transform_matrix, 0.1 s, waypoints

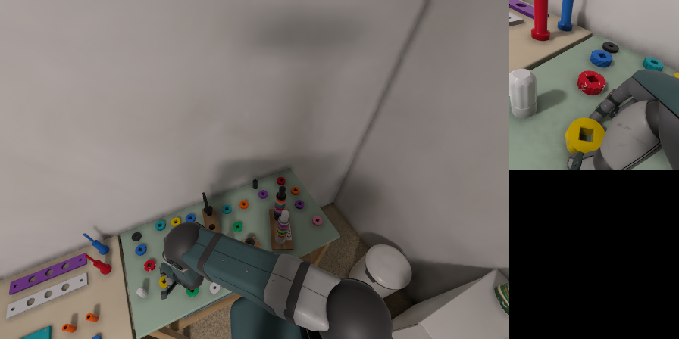R 333 485 16, -20 39 -90, 89 46 0, 27, tips 15 17 125, 15 75 125, 6 45 63. Base. Camera 15 164 1071, 62 -8 -78, -12 -99 0
matrix: -0.410 0.890 -0.199 0.333 0.801 0.456 0.389 0.485 0.437 0.000 -0.900 0.016; gripper: 0.027; thumb: 0.015 0.017 0.125; index: 0.015 0.075 0.125; middle: 0.006 0.045 0.063
base: 0.000 0.000 0.000

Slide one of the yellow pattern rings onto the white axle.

matrix: -0.411 0.890 -0.198 0.333 0.800 0.456 0.389 0.485 0.437 0.001 -0.900 0.016; gripper: 0.033; thumb: 0.015 0.013 0.124; index: 0.015 0.079 0.125
